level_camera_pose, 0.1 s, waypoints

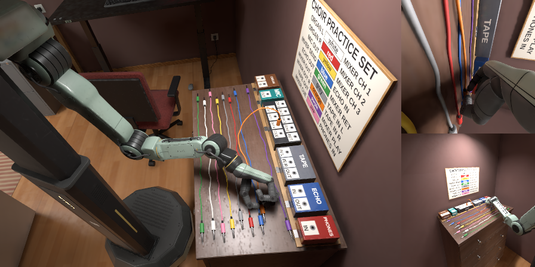R 109 783 318, 8 56 -83, 100 -1 9, 4, tips 23 39 128, 24 72 130, 8 53 89, -13 49 79. Base. Camera 797, -9 76 65, 99 12 0
R527696329508556417600499509004t500500500i500500500m500500500r500500500 B500500500

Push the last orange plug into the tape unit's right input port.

R530697330509556417600498509005t500499500i500501500m500501501r500500501 B499500500
